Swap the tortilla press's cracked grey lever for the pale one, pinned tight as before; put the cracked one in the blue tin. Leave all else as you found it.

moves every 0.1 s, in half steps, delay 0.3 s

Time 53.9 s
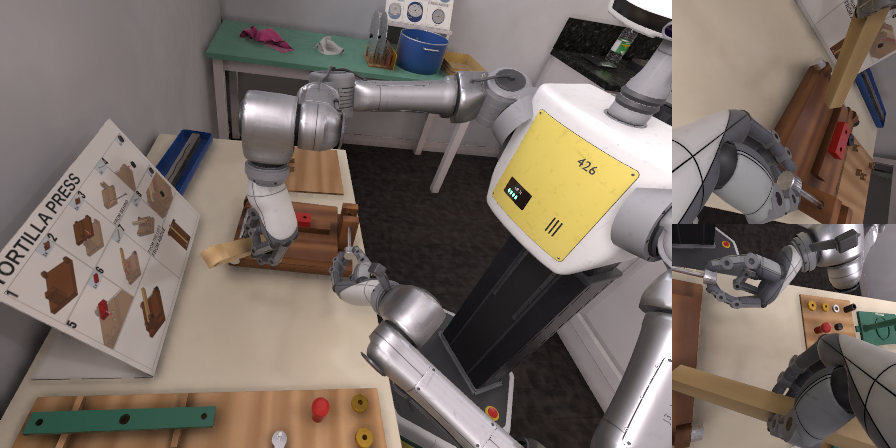C543 R482617359449585515567550445019t516533634i525569635m507569635r489547560e512580444 L530639375499509600564423508017t516465634i526432635m507432635r488453560e609630268

R511490557541440516500t501527490e500432526 Lt498484495e500500500
R513494558543442511500t501527490e503424524 Lt498484495
R515500557545442504500t501527490e505430516 Lt498484495
R518506557548442500500t501527490e508432512 Lt498484495
R520512558547444496500t501527490e510434508 Lt498484495
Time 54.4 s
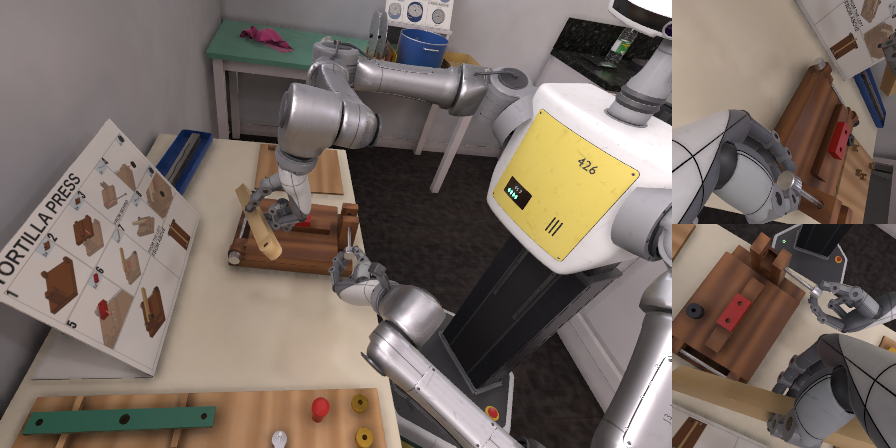C543 R483612374425566502566574511019t516533634i525569635m507569635r489547560e512563453 L530639375499509600564423508017t516465634i526432635m507432635r488453560e609630268

R523516559550446492500t501527490e510440501 Lt498484495
R525520558550446489500t501527490e511442498 Lt498484495
R527524557550448485500t501527490e511442488 Lt498484495
R528526555551450479500t501527490e507460486 Lt498484495
R528526551550454478500t501527490e507466477 Lt498484495
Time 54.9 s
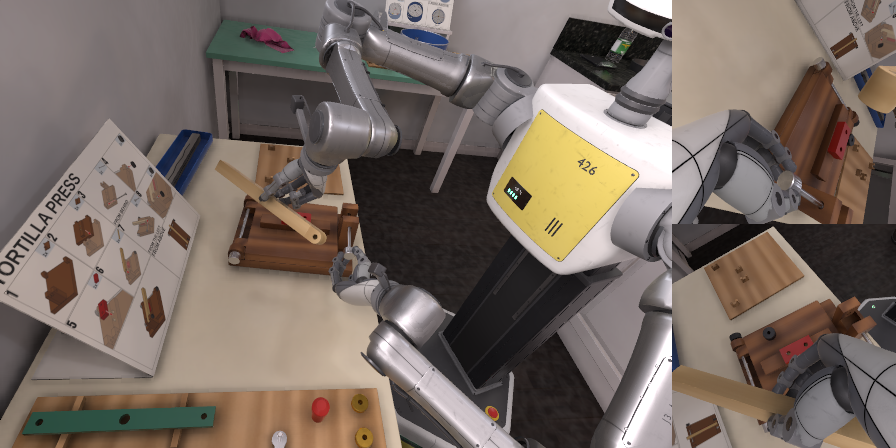C543 R487614387427568492548559565019t516533634i525569635m507569635r489547560e514549456 L530639375499509600564423508017t516465634i526432635m507432635r488453560e609630268

R525528546545460478500t501527490e505472475 Lt498484495
R523524540539466482500t501527490e506470472 Lt498484495
R520520532532472484500t501527490e504478473 Lt498484495
R516512521523482488500t501527490e500492478 Lt499484495
R509506511510492494500t501527490e499500491 Lt499484495
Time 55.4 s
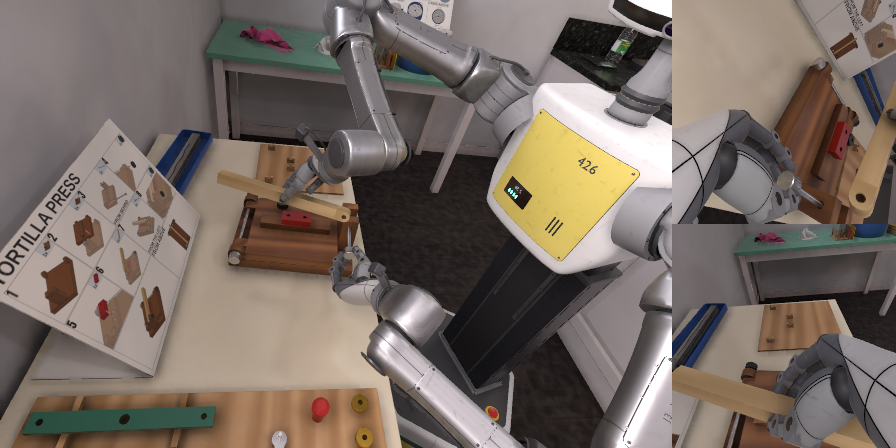C543 R494623402444583496514514598019t516533634i525569635m507569635r489547560e517536452 L530639375499509600564423508017t516465634i526432635m507432635r488453560e609630268

Rt500527490 Lt499484495
Rt500527490 Lt499484495
Rt500527490 Lt499484495
R502498499t500527490 Lt499484495
R503502498501500502500t500527490 Lt499484495
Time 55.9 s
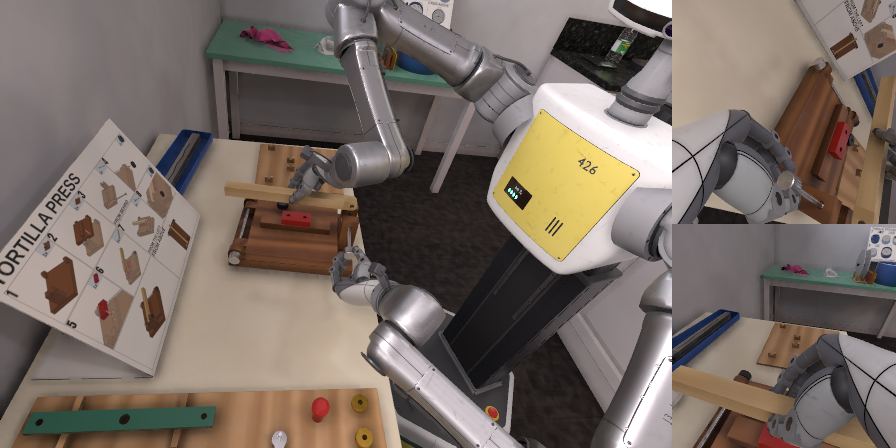C543 R497626406450587501503500600019t516533634i525569635m507569635r489547560e518535450 L530639375499509600564423508017t516465634i526432635m507432635r488453560e609630268

R503504498504498502500t500527490 Lt499484495
R503508498504496502500t500527490 Lt499484495
R504510500t500527490 Lt499484495
R504514500501498502500t500527490 Lt499484495
R503514501t500527490 Lt499484495
R503516501t500527490 Lt499484495
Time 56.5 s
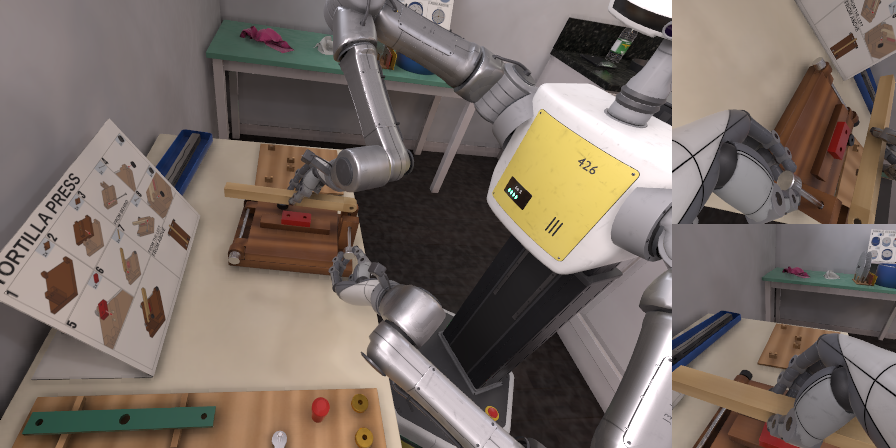C543 R497627406449586502501499600019t516533634i525569635m507569635r489547560e517536448 L530639375499509600564423508017t516465634i526432635m507432635r488453560e609630268

R503518501t500527490 Lt499484495
R503520501t500527490 Lt499484495
R503520501t500527490 Lt499484495
R503518501t500527490 Lt499484495
R503518501t500527490 Lt499484495
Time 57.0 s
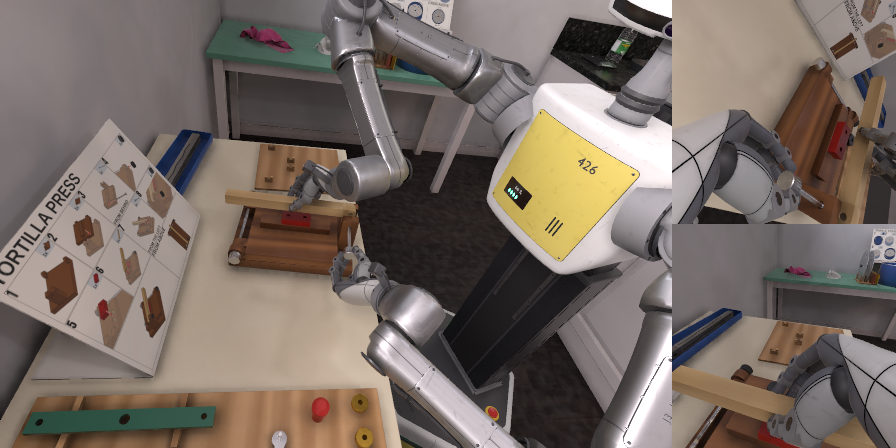C543 R497631406448586502501498600019t516533634i525569635m507569635r489547560e516539446 L530639375499509600564423508017t516465634i526432635m507432635r488453560e609630268

R503514501t500527490 Lt499484495
R501508502t500527490 Lt499484495
R501502502t499527490 Lt499484495
Rt499527490 Lt499484495
Rt499527490 Lt499484495
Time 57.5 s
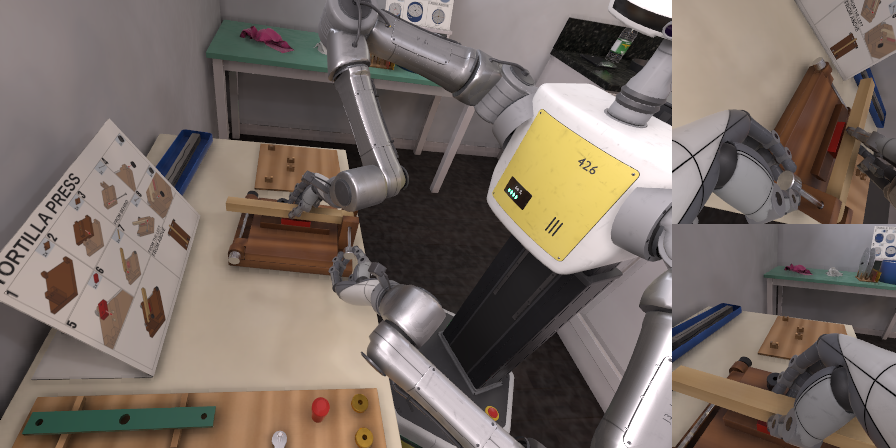C543 R497637405449586502501498600019t516533634i525569635m507569635r489547560e515543445 L530639375499509600564423508017t516465634i526432635m507432635r488453560e609630268

Rt499527490 Lt499484495
Rt499527490 L502498503t499484495
Rt499527490 L502498506t499484495
Rt499527490 L503498508t499484495
Rt499527490 L502498511t499484495
Rt499527490 L503498512t499484495
Rt499527490 L503498512t500484495
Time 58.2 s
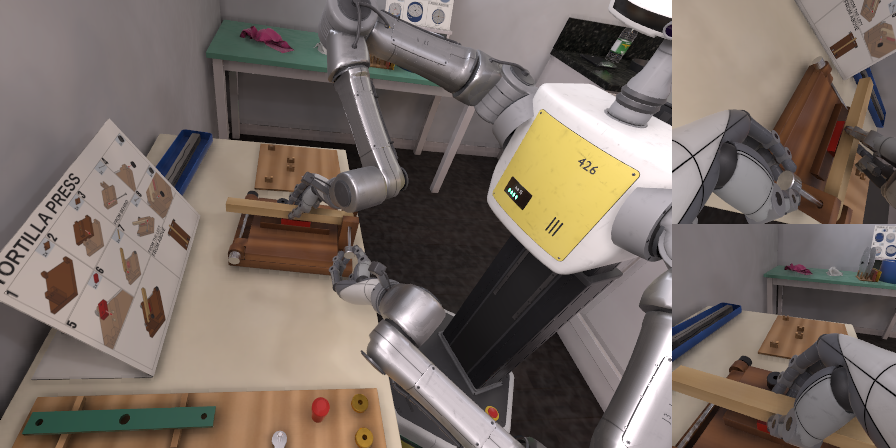C543 R497637406448586502501498600019t516533634i525569635m507569635r489547560e515543445 L530639376499509600564423508017t516465634i526432635m507432635r488453560e609630268

Rt499527490 L503498512t500484495
Rt499527490 L501498513t500484495
Rt499527490 L501498513t500484495
Rt499527490i498486495 L501498513t500484495
Rt499527490 L503498512t500484495
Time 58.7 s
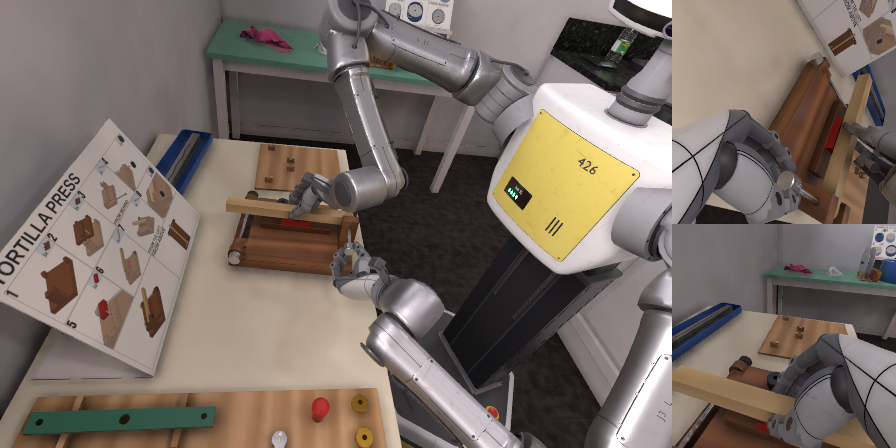C543 R497637406448586502501498600019t516533634i525569635m507569635r489547560e515543445 L531639379499509600564423508017t516465634i526432635m507432635r488453560e607631270

Rt499527490 L503498512t500484495
Rt499527490 L501498513t500484495
Rt499527490 L501498513t500484495
Rt498527490 L503498512t500484495
Rt498527490 L503498512t500484495
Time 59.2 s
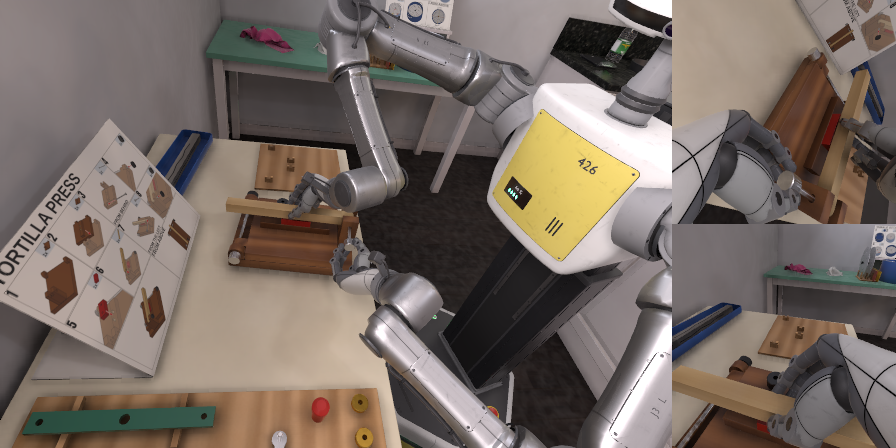C543 R497637406448586502501498600019t516533634i525569635m507569635r489547560e515543445 L531639382499509600564423508017t516465634i526432635m507432635r488453560e606631271

Rt498527490 L501498513t500484495
Rt498527490 L500500512t500484495
Rt498527490 L502500511t500484495
Rt498527490 L503498512t500484495
Rt498527490 L501498513t500484495
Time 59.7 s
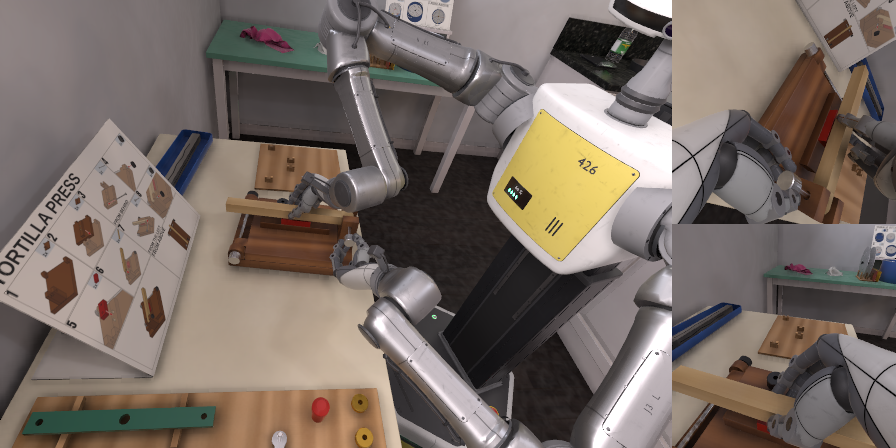C543 R497637406448586502501498600019t516533634i525569635m507569635r489547560e515543445 L530639385499509600564423508017t516465634i526432635m507432635r488453560e604632273

Rt498527490 L501498513t500484495
Rt498527490 L501498513t500484495
Rt498527490 L501498513t500484495
Rt498515495i499493498m500492497 L502498511t500484495
Rt500501500i500499500m500499500 L502500511t500483495
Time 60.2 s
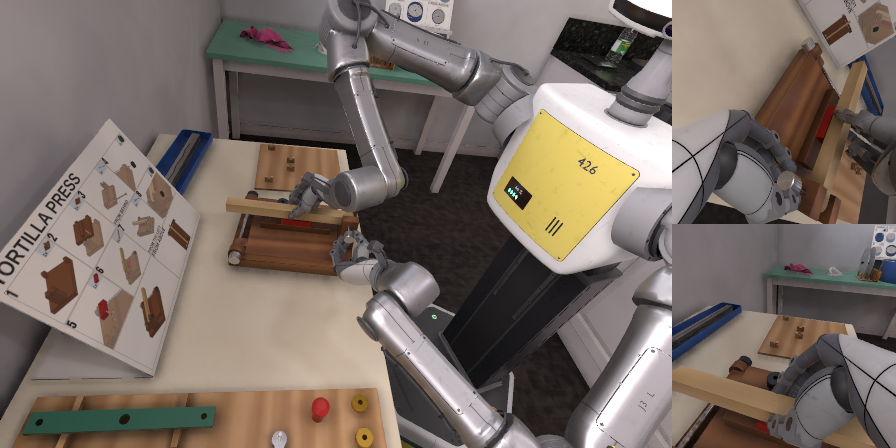C543 R497637406448586502501498600019t516533634i525569635m507569635r489547560e515543445 L531639388499509600564423508017t516465634i526432635m507432635r488453560e602632275

Rt500499500i500501500m500501500 L501500513t500483495
L501498513t500484495
Ri500501500m500501500 L500498512t501482494i498507498m499511495
Rt500500499i500501500m500501500 L502500511t500484495i498506499m499510496
Rt499496500i500505500m500504500 L503500508t500484495
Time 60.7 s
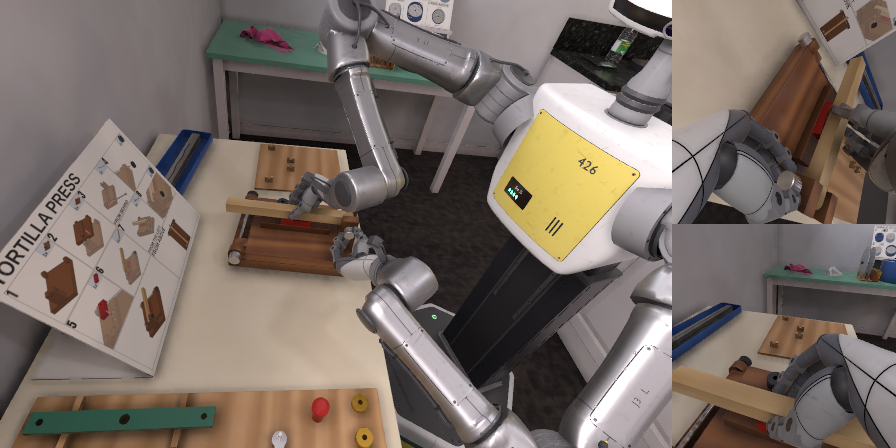C543 R497637406448586502501498600023t515531634i525570635m507570636r489547560e515543445 L531639391499509600564423508017t516465634i526432635m507432635r488453560e601633277

Rt499491500i500508500m500508500r500498505 Lt501481494i499507498m500511495
Ri500507500r500497507 Lt501479493i499508497m500512495
Rr500497507 Lt501478492i498509497
Rt500499500i500501500r500499506 Lt501478492
R503494501 Lt501479493i498508498
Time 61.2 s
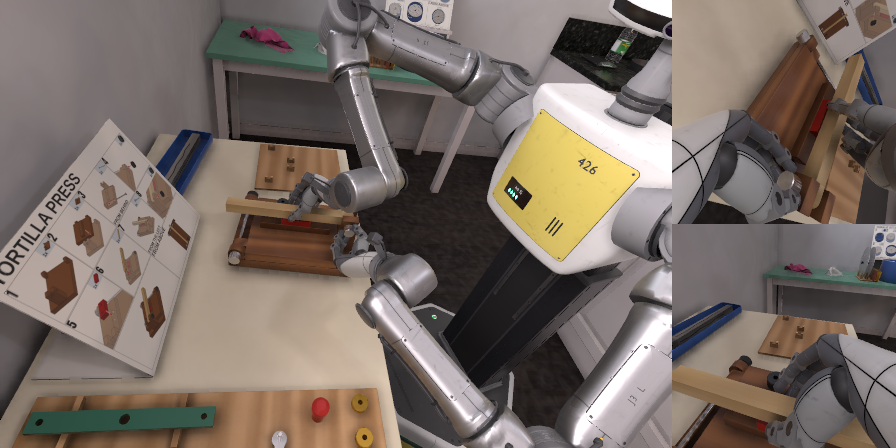C543 R497637406448586502501498600038t514524634i525578635m507578636r489545565e515543445 L531639392499509600564423508016t516465634i526433635m507432635r488453560e600633278

R503484501 Lt501478492
R501476502496504505500r500500501 Lt501478492i499509497
R500472504489508509500r500500501 Lt501479493
R502474506481514512500 Lt501480493i499508497
R503476508473522517500 Lt501480493m499511495
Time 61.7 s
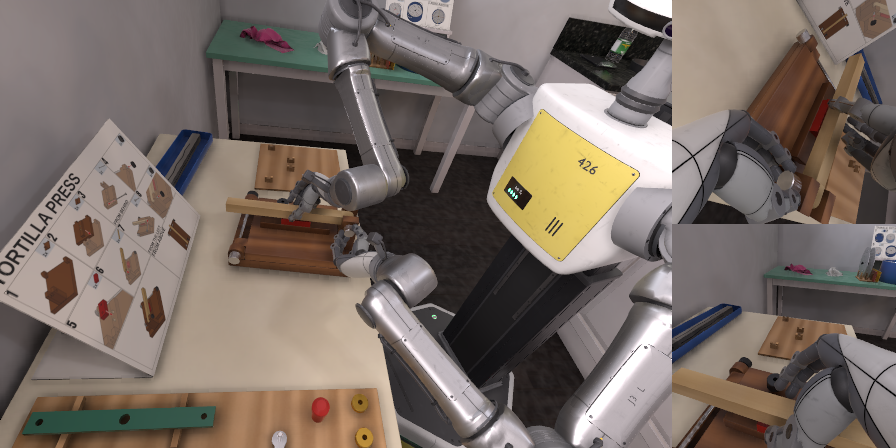C543 R497635405448585502501499600040t514523634i525579635m507579636r489544570e515543445 L531639392499509600564423508016t516465634i525432635m507432635r488453560e600633278

R502480511466530524500 Lt501480493i498507498
R503488512459536529500 Lt501479493i498508498
R502496511453540530500 Lt501478492m500512494
R500498512450544530500 Lt501478492i498509497m500512495
R500498512449546528500 Lt501478492
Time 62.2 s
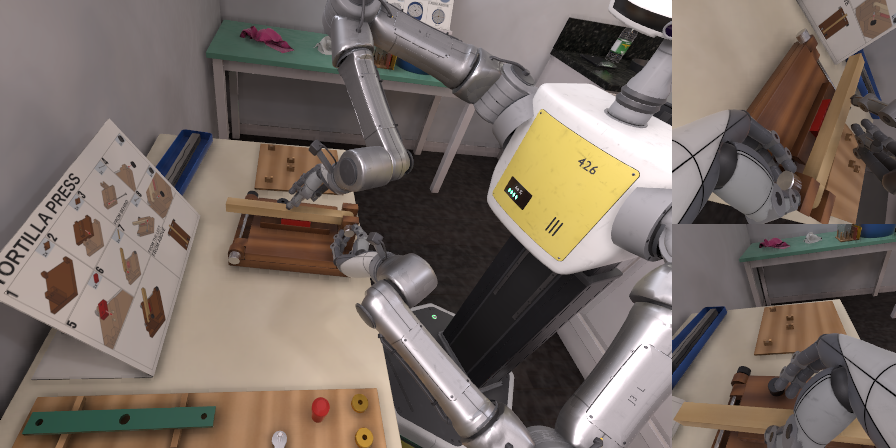C543 R496629407432573494521528594040t514523634i525579635m507579636r489544571e517540456 L531639393499509600564423508016t516465634i526432635m506433635r488453560e600633278

R498496511450546525500 Lt501479492
R496496509450548525500 Lt501478492
R494496509450550522500 Lt501478492
R493498507449550521500 Lt501477492
R491498508450550518500 Lt501476491i499510497
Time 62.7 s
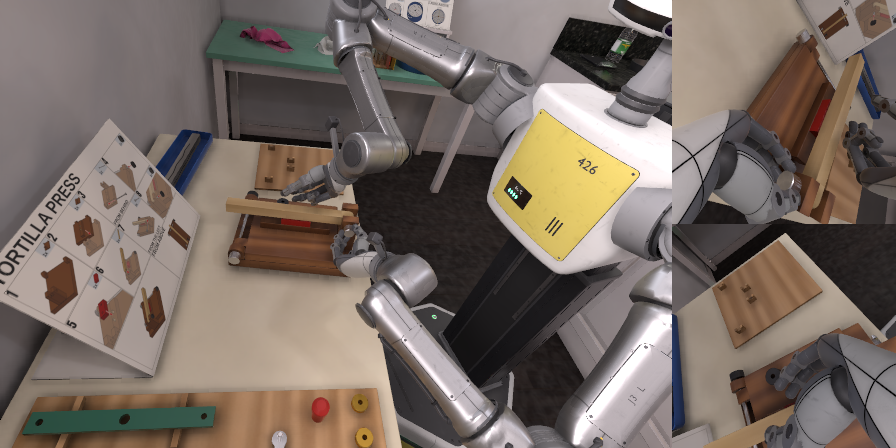C543 R495628410414552498542571557040t514523634i525579635m507579636r489544571e518546469 L531639393499509600564423508016t516465634i525433635m506433635r488453560e600633278

R493498507450550518500 Lt501476491
R493498507450550515500e513518539 Lt501477492
R494498506449550513500m500500499 Lt501477492i498509497
R494498506447552510500m499500499 Lt500477492
R494498499446554508500m498501500 L501500502501500502500t500478492
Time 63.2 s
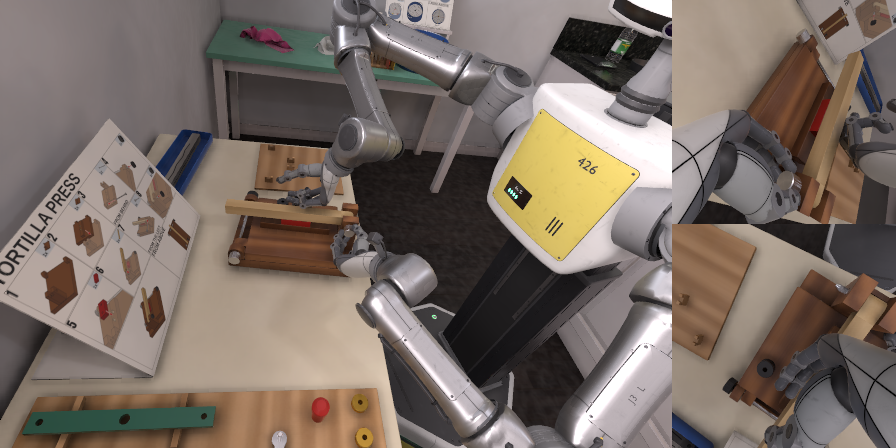C543 R492627412410541517542591504040t514523634i525579635m507579636r489544571e520551478 L531639393499509600564423508016t516465634i526433635m506433635r488453560e600633278

R494500494446554508500m496503500 Lt500478492
R497504499448556505500 Lt500477492
R500502507447554503500m498503500 Lt500477492
R501500509448554500500m499503501 Lt500477492
R503502508448552497500m500500501 Lt500478492
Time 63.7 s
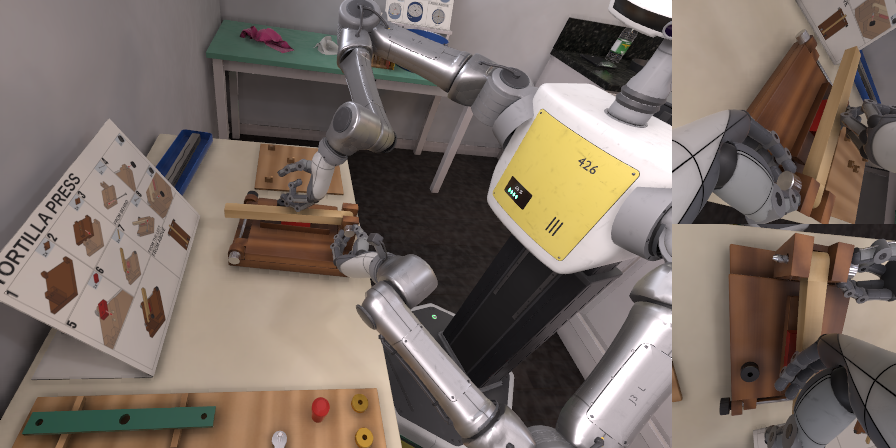C543 R491627415421548537524581446039t514523634i525579635m507577635r489544571e525556489 L531639392499509600564424508016t516465634i526433635m506433635r488453560e600634278

R503502508450552496500m501499500 Lt500478492
R499502510450552496500e528514537 Lt500478492
R498504511451552493500e529510538 Lt500478492m500511495
R496504512451550491500 Lt500478492
R494504513450550489500 Lt500478492
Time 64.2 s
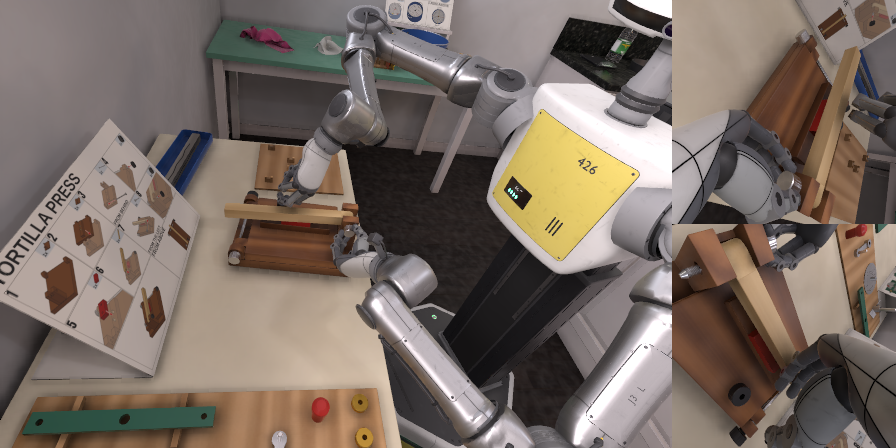C543 R492629418446572543485542411040t514523634i525579635m506579635r489544571e533562502 L531639393499509600564424508016t516465634i526433635m506433635r488453560e600634278

R493506514452550488500 Lt500477492
R493508514454550487500 Lt500477492
R495508515455548486500 Lt500478492
R495506515458544486500 Lt500478492
R494506513461540487500 Lt500478492
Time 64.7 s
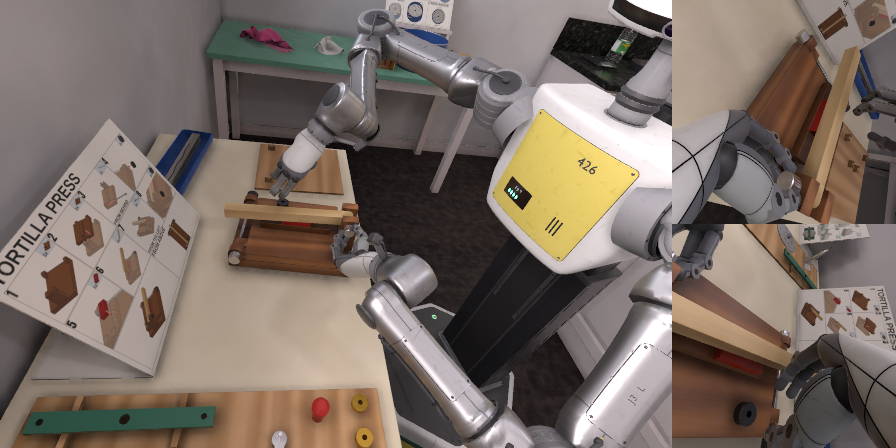C543 R491632420472592526446507416040t514523634i525579635m507579635r489544571e541565512 L531639393499509600564424508016t516465634i526433635m506433635r488453560e600634278

R496506512466534488500 Lt500477492
R498506508475526490500 Lt500477492
R499504506484518494500 Lt500478492
R499502503491510496500 Lt499478492
Lt499478492
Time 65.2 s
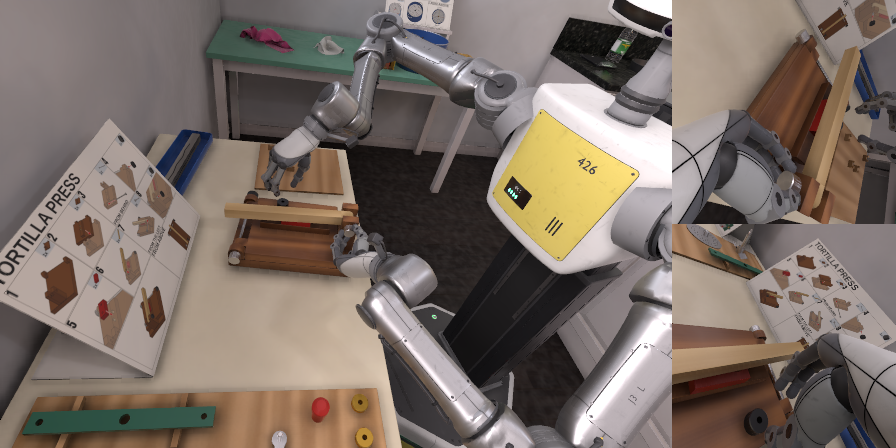C543 R490634423489599501421492440040t514523634i525579635m507579635r489544571e548567518 L531639393499509600564424508016t516465634i526433635m506433635r488453560e600634278

Lt499477492
Lt499477492
Lt499477492
Lt499478492
R503498498 Lt499478492
Lt499478492
R503498498 Lt499477492
Lt499477492
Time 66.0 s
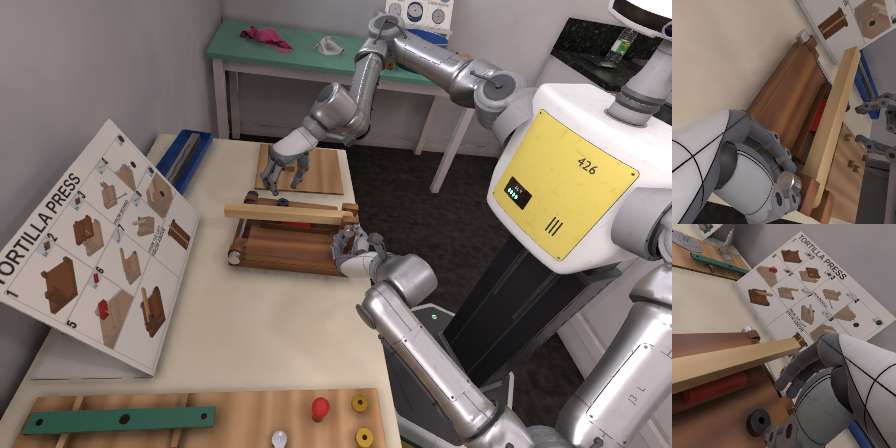C543 R490635423491600498418491444040t514523634i525579635m507579635r489544571e549567519 L531639393499509600564424508016t516465634i526433635m506433635r488453560e600634278

Lt499477492
R503500501 Lt499478492
R503508501 Lt499478492
R501520502t500501500i500499500m500499500 Lt499478492
R502530503t500504500i500498500 Lt499477492
R502536503t500501500i500499500e495518496 Lt499477491
R501536502 Lt499477492
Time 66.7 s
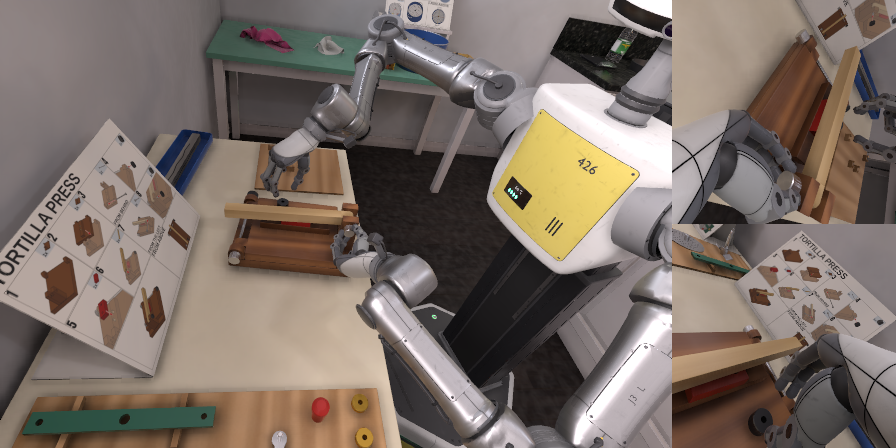C543 R490636423491600498418491444040t514523634i525579635m507579635r489544571e549568519 L531639393499509600564424508016t516465634i526433635m506433635r488453560e600634278

R500532500t500501500i500499500 Lt499477492
R503526501t501504500i500495500m500496500 Lt499477491
R503518501 Lt499477491
R502508499t501504500i500495500m500496500 Lt499477491
Rt501504500i500495500m500496500 Lt499476491i498510497
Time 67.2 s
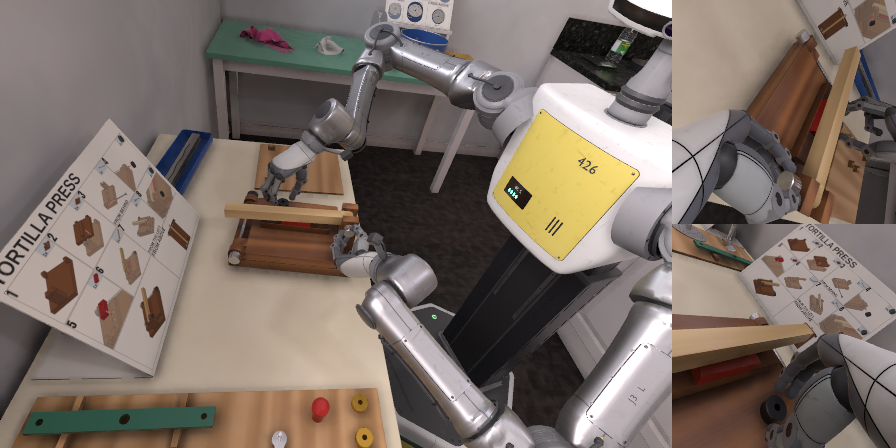C543 R490645423491600498418491444036t514525634i525577635m507578635r489544571e548573518 L531639393499509600564424508016t516465634i526433635m506433635r488453560e600634278

Rt501504500m500496500 Lt499475491m500512495
Rt500500499i500499500m500501500 Lt499475491
Rt500508498i500496499m500498499r500500499 L501498502499500498500t499475491
R502490499t501517495i499492497m500494497r500500497 L501498502499500491500t499475491
R502478499t502524493i498488496m500490496 L501498502499500479500t499475491
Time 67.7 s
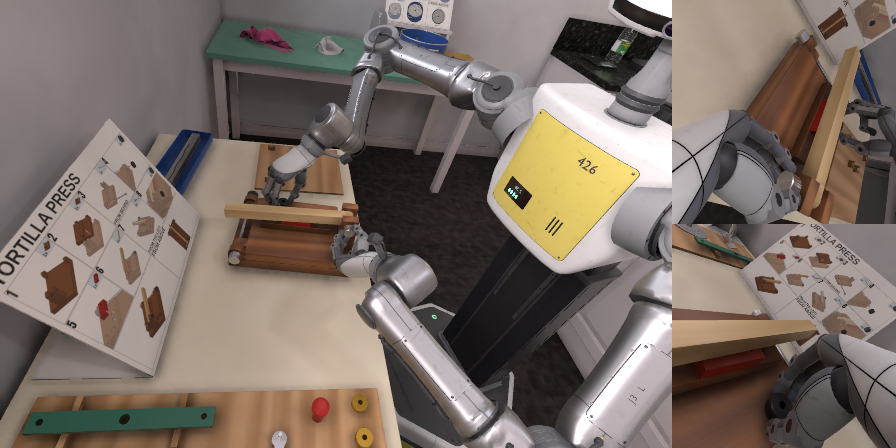C543 R490647423491600498418491444025t515530634i526571636m507571635r489544571e548574518 L531639393499509600564424508016t516465634i525433635m506433635r488453560e600634278

R503464498501498502500t502522493i498487496r500500497 L501498502499500465500t498476491m500511495
R505454497500494504500t501516495i498489497m500494498r500500497 L501498502498500456500t498476491
R509444487500484512500t501516495r500500497 L501498502499500451500t498476491
R512436478501472523500t501516495r500500497 L500500500500500448500t498476491
R518432469501456535500t501516495r500501497 L500500500499500446500t498476491
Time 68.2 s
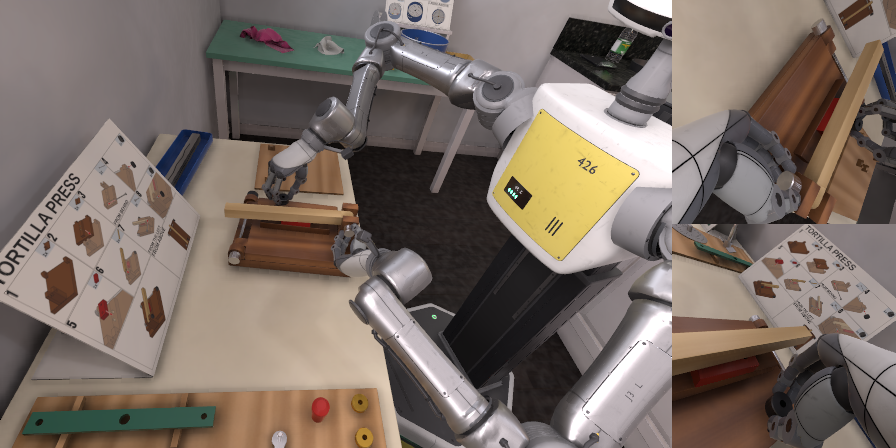C543 R490642423490599498419490443021t516532634i526570635m507570634r489544568e548572519 L530639393500510600549413508016t516465634i525433635m506433635r488453560e597631279

R525430465500444545500t501519494i499488497m500493498r500501497 L500498500497502447500t498476491
R531426463502434556500t501521493i498487496m500491497r500501497 L500500500499502446500t498476491e467490530
R537426465505430563500t502524492i498485496m499490497r500501498 L500500500499500446500t498476491
R542426473508432568500t502524492r500501498 L500500500499500446500t498476492
R545430481512436571500t502524492r500501499 L500500500499500446500t498476492
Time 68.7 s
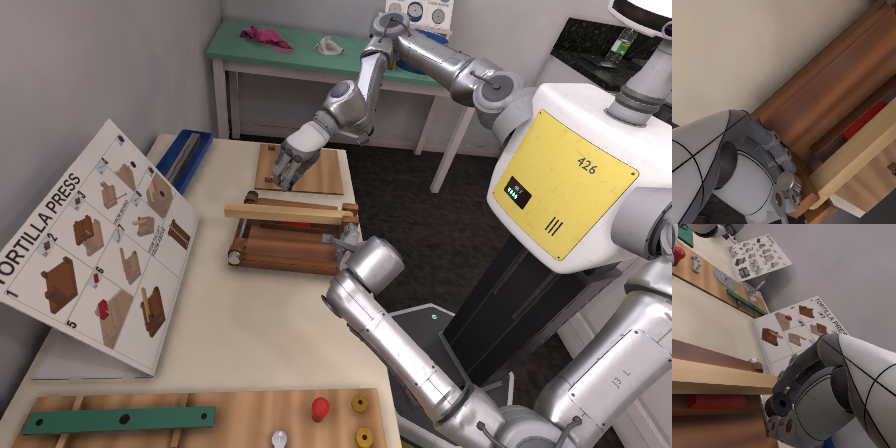C543 R493623415459590488457469415021t516532634i526570635m507570634r489545562e555565523 L530639393505508600499400508016t516465634i525433635m506433635r488453560e587626284

R546436490511442569500t501522493i498487496m500492497 L500500500498502449500t498476492i498509497
R543444496510450567500t501520493i498489496m500493497r500501500 L500500500499502453500t498477492m500511496
R542452506507456567500t501517495m500495498 L500500500498500456500t497478492i499508497m500510496
R542456514504462569500t501516495i498491497e562636520 L502500499498500456500t497479493
R542458521499468572500t501515495e573670506 L502500499499500453500t497480493m500510496
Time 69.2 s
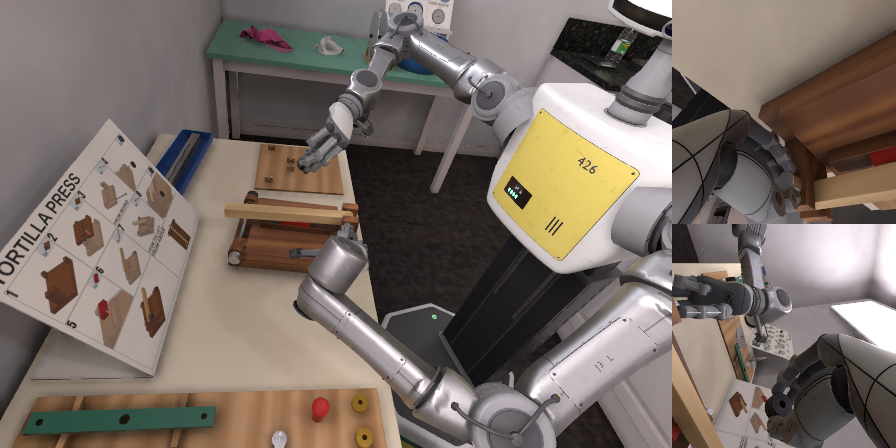C543 R502605410427558464522471407021t516532634i526570636m506569634r489546560e564565529 L530639392508506599458410509016t516465634i525433635m506433635r488453560e581625290

R543464527497474580500t501516495i498490497e586706483 L500502500499500451500t497481493i498508498
R545470530494476587500t501518495i498489497m500494498e593716452 L500502500498500449500t497480493
R544480531497482592500t501521493i498488496m500493497 L502500499499500451500t497480493
R538488530501486594500t501522493i498487496m500492497 L502500499499500453500t497479493
R533500526510490593500t501523493i498486496m500491497 L502502499500500460500t497480493e489500528
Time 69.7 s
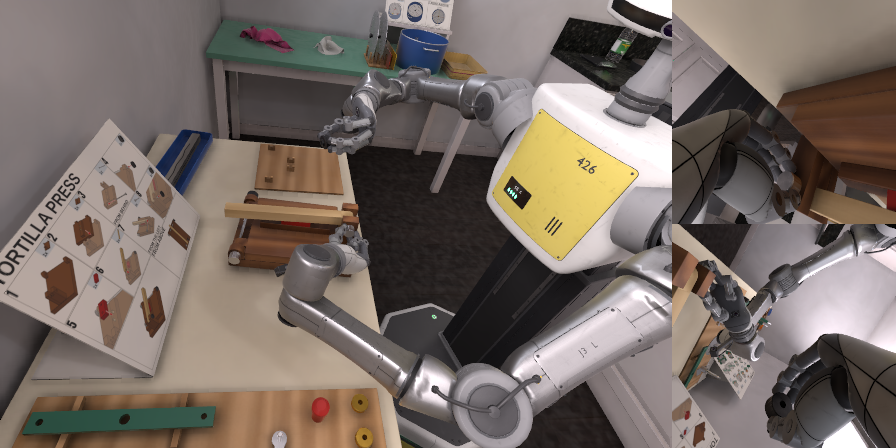C543 R513592414419505441559502419021t516532634i526570635m506569634r489547560e582601532 L530640392510503599425435509016t516465634i525433635m507433635r488453560e577625297

R528512525519494592500t501523493 L502500499499500469500t497480493e489494516
R521522522526498593500t501523493 Lt497480493
R515532519534500590500t501521493m500492497 L503500501500500496500t497481493
R506540517540502588500t500518494i498489496m500493497 Lt497481493
R502550518545502585500t500516495i498490497m500494498 Lt496483495i499507498m500508497
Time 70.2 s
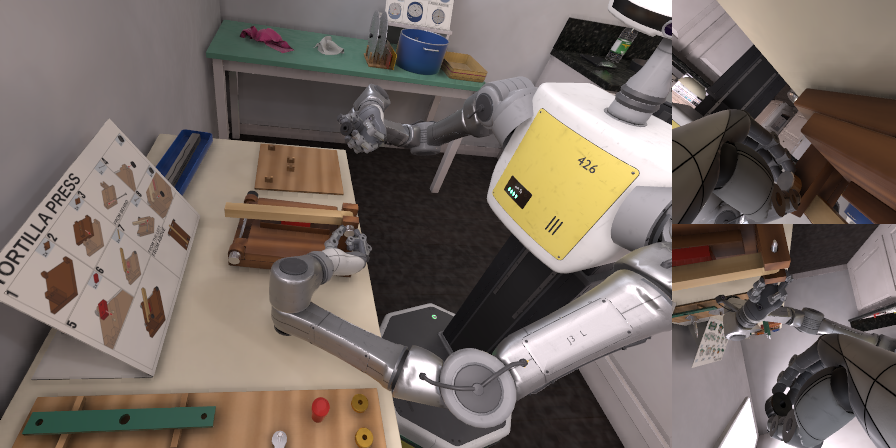C543 R524590422452449429539560430021t516532634i526570636m506569635r489547560e602640513 L530640392510499599407466510016t516465634i525432635m507432635r488453560e574625304

R499564517551502579500t500514496m500495498 Lt497480493i499508497m500510496
R499578517553502573500t500515496 Lt497479493
R501590521555502560500t500515495 Lt497479493
R506596525556502550500t500516495 Lt497479493
R515600524554500539500t500516495i499490497 Lt497479492i498508497
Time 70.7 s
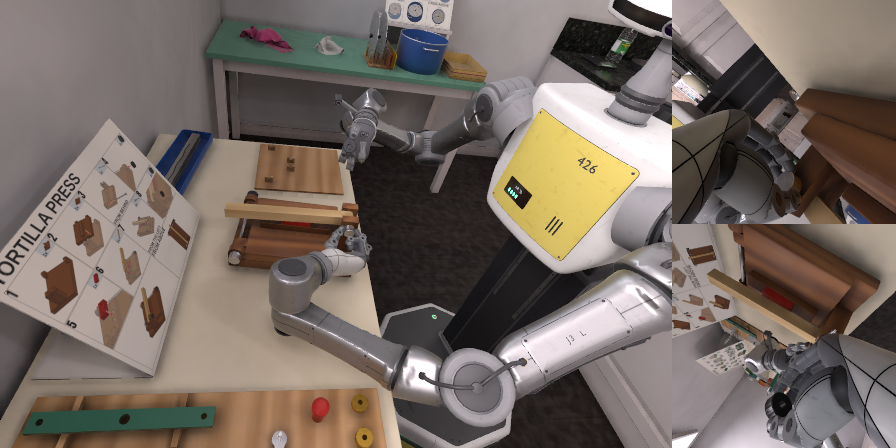C543 R525606426489460409478590463021t515532634i525570635m506569634r489547560e608643511 L530640392510499599406466510016t516465634i526433635m507433635r488453560e574625304

R521596522548498531500t500518495i499488497m500494498 Lt497479492
R523582514539500532500t500520494m500493498 Lt497478492m500511495
R522562505530502543500t500520493i498488496m500493497 L502498499t497477492i499510497
R517540494520502558500t500519494 Lt497476491m500512495
R513522487512502571500t500517495i498489497m500494498 Lt497475491
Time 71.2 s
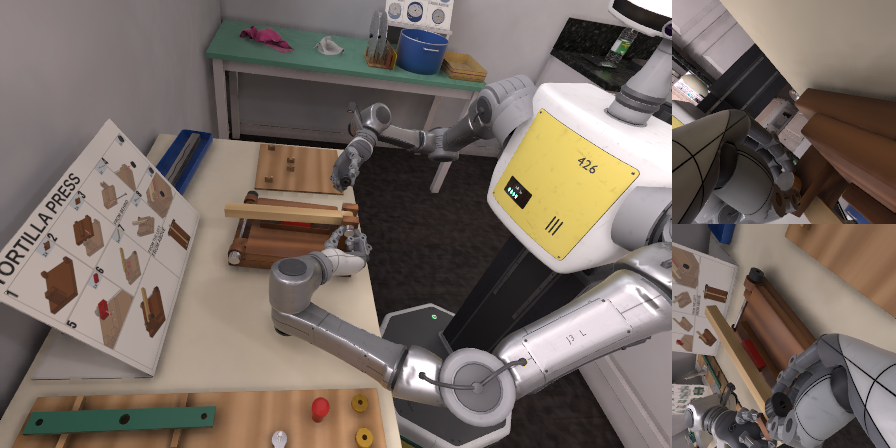C543 R529633431497500400444583501021t516532634i526570636m506569635r489547560e621640514 L530640393510499599406466509016t516465634i525432635m507432635r488453560e574625304

R508510483506502577500t500517495 Lt497476491
R505502482502502574500t500518495i498489497 L502500499t497476491
R504500483501502561500t500517495 Lt497477492
R501500487499502546500t499516496 Lt497480493i498508497m499510495
R502498492498500527500t499515496i498490497 Lt497478492i498509497m499511495
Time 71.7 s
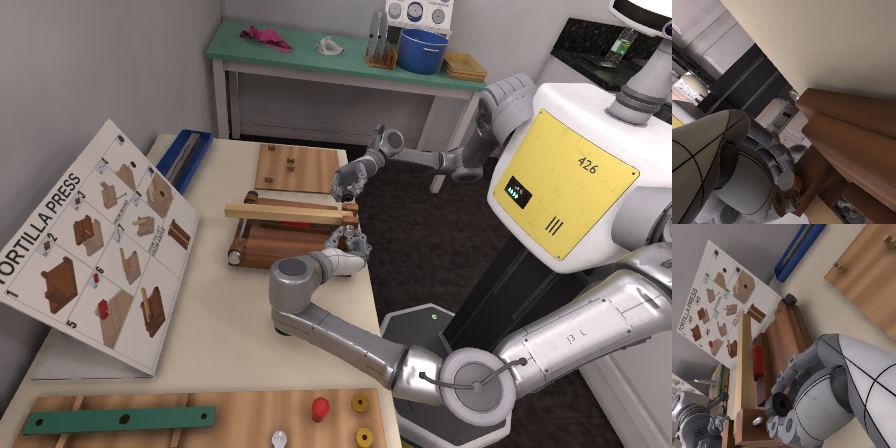C543 R531639428493507401407535509021t516532634i526570636m506569635r489547560e640651495 L530640392510499599406466510016t516465634i526433635m507432635r488453560e574625304

Rt499515496m500495498 Lt497478492
Rt499514496 Lt497478492
R502498499t499509497i499493498m501498499 Lt497477491i498510497m500512495
Rt498508498i499494498m501499500 Lt497476491
R501498494t499509498 Lt497476491
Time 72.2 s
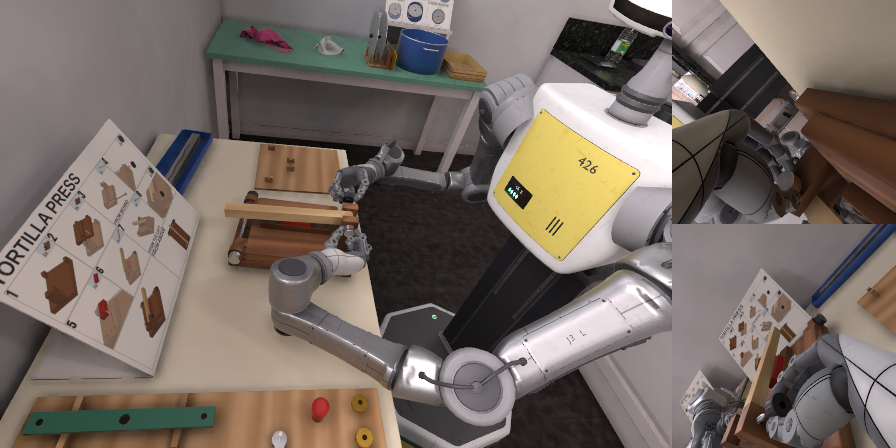C543 R531640427491505401401513510021t515531634i525570636m506569635r489547560e644655484 L530640393510499599406466510016t516465634i526433635m506432635r488453560e574625304

R502496492t499512497i499493498m500497499 Lt497476491
R501496487t499514497i499492498m500496499 Lt497477492
R501496487t499513497 Lt497477492
R501496487t499513497 Lt497477492
R502498489t499511497 Lt497478492
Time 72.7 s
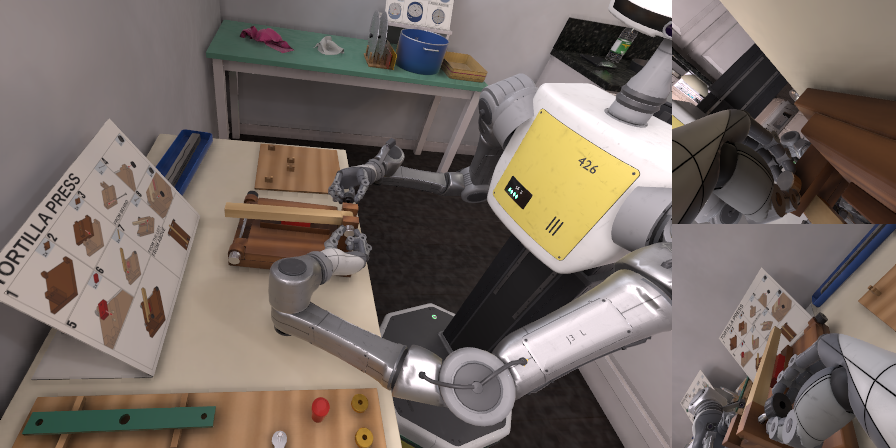C543 R531639426491505401401514510022t515531634i526570635m507570635r489547560e644655484 L530640392510499599406466510016t516465634i526433635m507432635r488453560e574625304

R502498489t499510497i498493498m500497499 Lt497478492i498509497m500511495
R502498489t499509498 Lt497479493
R502498489t499508498i499494498m500498499 Lt497479493m500511496
R501498490t499508498 Lt497479493
R501498490t499509497 Lt497479493
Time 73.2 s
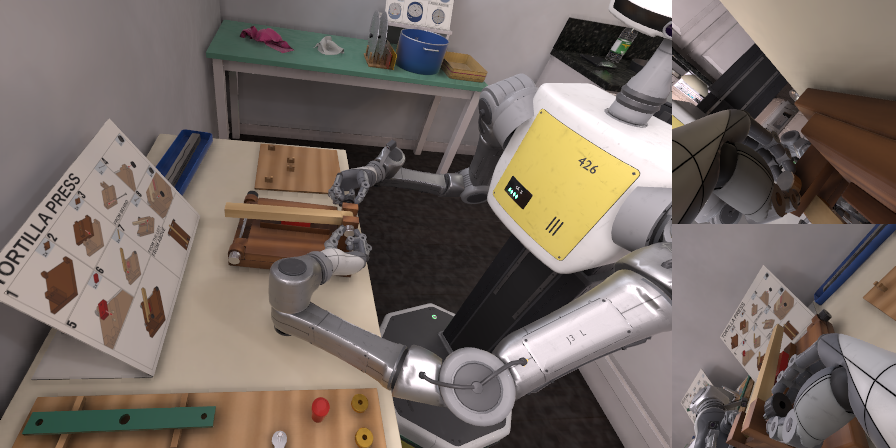C543 R531639423491505401401513510022t515531634i526570636m507570635r489547560e643656483 L530640392510499599406466510016t516465634i526433635m507432635r488453560e574625304

R502498489t499510497i499494498 Lt497480492
R502498492t499512497i499493498m500497499 Lt497480493
R503498493t500515496i498491498m500495498 Lt497481493i498508497m499510495
Rt500517496i498490498m500494498 Lt497479493i498509497m499511495
Rt500519494i498489497m499493497 Lt497478492
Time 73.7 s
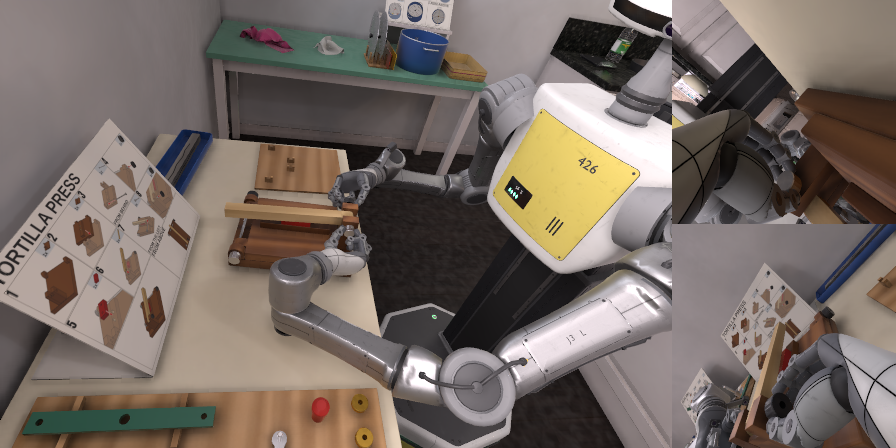C543 R531639420491505401401513510022t515531634i526570635m507570635r489547560e643656482 L530640392510499599406466510016t516465634i526433635m507432635r488453560e574625304

Rt500521493i498488496m499492497 Lt497476491i498511496m500512495
Rt500521493 Lt497476491
R501498497501500497500t499512497i499492498m500496499r500500499 L502498499500500504500t497476491
R502498499500500486500t499512497 L502498499501500513500t497476491
R502498499499500469500t499513497e478488543 L502498499501500528500t497476491
R501496497499500446500t499515496i498491497m500495498 L503498501500500548500t496484495i499507498m500509497
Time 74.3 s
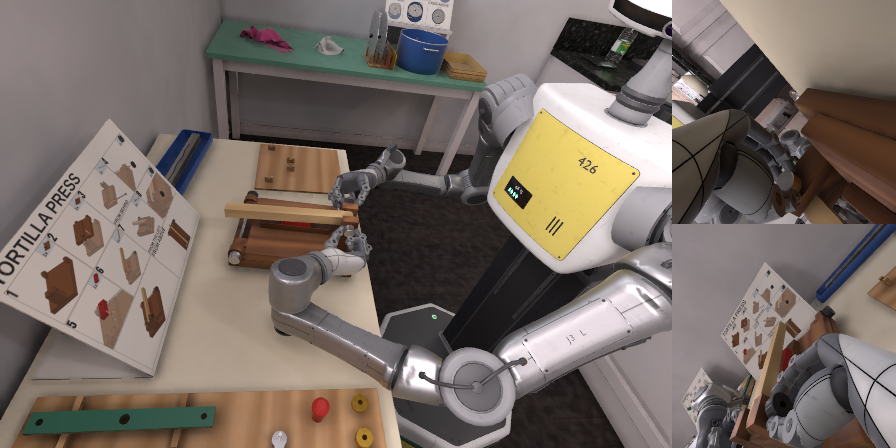C543 R531639420491505401401514510021t516532634i526570635m506569634r489547560e643656482 L530640393510499599407466510016t516465634i525432635m507432635r488453560e574625304

R501496497499500425500t500516496i498490497m500494498e425474583 L502498499501500568500t496483494i499508498
R499496498500498403500t500515495 L503496501501500587500t496482494
R496498498499498387500t499515495m500495498r500500501 L504496500501500599500t496480493i499509497m500511495
R496498498499500380500t499515495 L504498500501500606500t497477492i498510497m500512495
R496498498501498379500t500517495m500495498e339460541 L504498500502500608500t497476491
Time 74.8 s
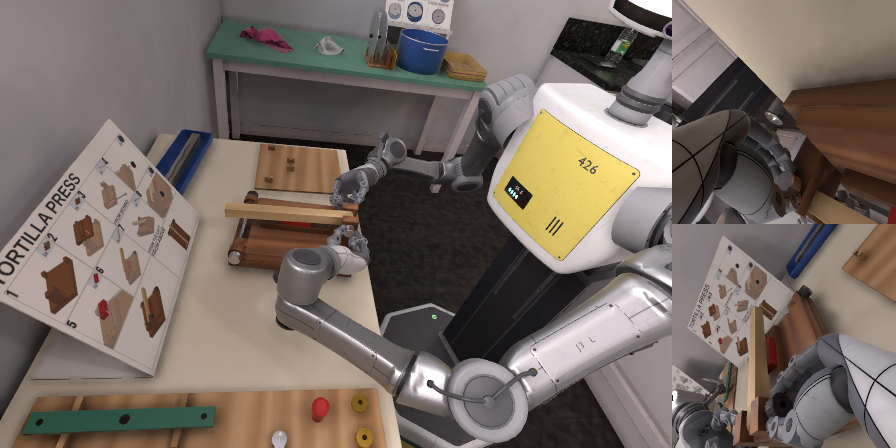C543 R531639420494507400418556509021t515531634i526569635m507569634r489547560e628651500 L530640393510503599428431509016t516465634i525432635m507432635r488453560e577622294

R496500498500498377500t500519495i498489497m500494498 L503498498501500606500t497475491
R496500498500496377500t500520494m500493498 L504498500501500606500t497475491
R497500499498496378500t500521494 L506498498501500606500t497476491
R499500498498496382500t500520494e411476490 L506498498504500602500t497477491
R499500498498498397500t500519495m500494498e434480493 L504500500503500590500t497477492
